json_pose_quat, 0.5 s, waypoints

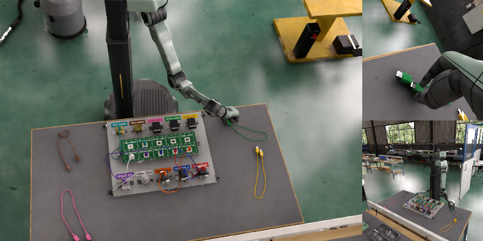R 523 -454 821, 13 -21 -97, 86 51 1, 2, tips 19 44 149, 21 78 150, 8 53 84, -14 49 75. Base. Camera 49 -1500 2754, 9 48 -87, 100 -4 8
{"arm": {"position": [0.523, -0.454, 0.821], "rotation": [0.109, 0.493, 0.861, -0.059], "gripper": 0.002, "thumb": [0.019, 0.044, 0.149], "index": [0.021, 0.078, 0.150], "middle": [0.008, 0.053, 0.084], "ring": [-0.014, 0.049, 0.075]}, "base": [0.000, 0.000, 0.000]}

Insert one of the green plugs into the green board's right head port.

{"arm": {"position": [0.524, -0.463, 0.818], "rotation": [-0.004, 0.629, 0.778, 0.002], "gripper": 0.000, "thumb": [0.020, 0.046, 0.149], "index": [0.021, 0.073, 0.149], "ring": [-0.014, 0.049, 0.074]}}
